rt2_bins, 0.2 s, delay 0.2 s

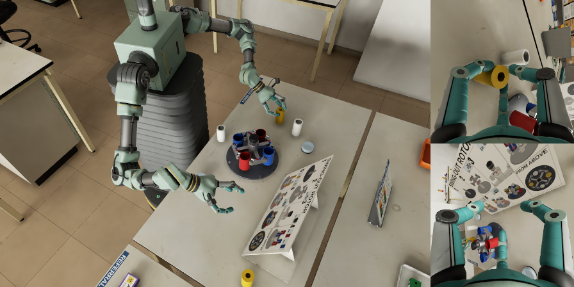R 505 -469 230, 78 25 -57, -54 -18 -82, 72, tips 0 -44 147, 38 22 146, -38 23 146. L 583 147 93, 78 -16 -60, 59 -12 80, 35, tips 0 21 143, 25 -10 145, -26 -11 145. Base. Camera 644 -963 1159, -23 59 -78, 95 31 -4

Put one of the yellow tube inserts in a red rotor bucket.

0 128 128 128 128 128 128 125 128 128 128 128 128 128 128 128 128 128 128 147 128 128 127 218 128 128 128 128 128 128 128 128 128 128 128 128
